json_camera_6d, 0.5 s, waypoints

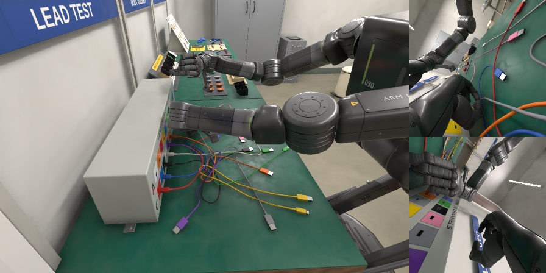R -110 -208 707, -88 26 -39, 46 29 -84, 10, tips 17 29 107, 17 65 108, 6 44 74, -10 40 66, -21 40 60. L -38 -19 781, -22 49 84, -52 67 -53, 0, tips 18 -38 107, 19 -51 109, 7 -44 63, -10 -41 57, -21 -40 52. Base. Camera 431, -2 -83 -56
{"right": {"position": [-0.110, -0.208, 0.707], "rotation": [0.106, 0.921, 0.375, 0.458, 0.289, -0.840], "gripper": 0.010, "thumb": [0.017, 0.029, 0.107], "index": [0.017, 0.065, 0.108], "middle": [0.006, 0.044, 0.074], "ring": [-0.010, 0.040, 0.066], "little": [-0.021, 0.040, 0.060]}, "left": {"position": [-0.038, -0.019, 0.781], "rotation": [0.827, 0.552, -0.106, -0.517, 0.674, -0.528], "gripper": 0.000, "thumb": [0.018, -0.038, 0.107], "index": [0.019, -0.051, 0.109], "middle": [0.007, -0.044, 0.063], "ring": [-0.010, -0.041, 0.057], "little": [-0.021, -0.040, 0.052]}, "base": [0.000, 0.000, 0.000]}

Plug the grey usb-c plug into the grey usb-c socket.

{"right": {"position": [-0.110, -0.208, 0.707], "rotation": [0.106, 0.921, 0.375, 0.458, 0.290, -0.840], "gripper": 0.011, "thumb": [0.017, 0.029, 0.107], "index": [0.017, 0.064, 0.108], "middle": [0.006, 0.044, 0.075], "ring": [-0.010, 0.040, 0.065], "little": [-0.021, 0.040, 0.060]}, "left": {"position": [-0.040, -0.023, 0.773], "rotation": [0.852, 0.521, -0.050, -0.442, 0.664, -0.603], "gripper": 0.000, "thumb": [0.019, -0.048, 0.101], "index": [0.021, -0.041, 0.102], "middle": [0.007, -0.045, 0.063], "ring": [-0.010, -0.043, 0.056], "little": [-0.021, -0.041, 0.051]}, "base": [0.000, 0.000, 0.000]}
